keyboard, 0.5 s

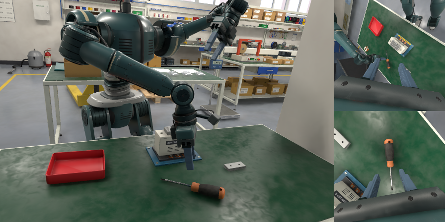R 102 370 582, 22 97 -8, -18 -4 -98, 52. L 172 77 864, -43 82 -37, 62 57 55, 50. Base. Camera 470, 3 35 94, 100 -8 0

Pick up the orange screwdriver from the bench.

R> d7 f13 s7 i1 e7 l1
